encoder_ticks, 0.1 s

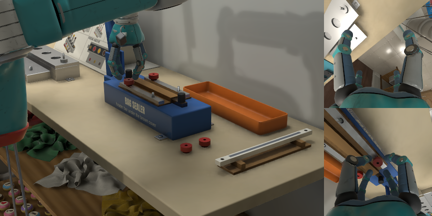R joints 98 30 -84 86 -80 81 163, 464 -34 105, -1 0 -100, -2 100 0, 41, tips 0 -27 123, 27 0 123, 0 27 123, -27 0 123. L joints 72 91 -51 130 -72 94 -32, 339 337 191, 0 0 -100, 0 -100 0, 126, tips 0 73 123, 73 0 123, 0 -73 123, -73 0 123. Torso joints 380. Camera -275 -1090 495, 58 73 -35, 78 -63 -2
3168,2389,1088,3027,1137,2968,3904,41,0,-27,123,27,0,123,0,27,123,-27,0,123,2873,3087,1465,3522,1227,3117,1679,126,0,73,123,73,0,123,0,-73,123,-73,0,123,380

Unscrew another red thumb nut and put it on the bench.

3153,2386,1081,3030,1124,2952,3908,40,0,-27,123,26,0,123,0,26,123,-26,0,123,2872,3087,1465,3522,1227,3117,1679,126,0,73,123,73,0,123,0,-73,123,-73,0,123,380
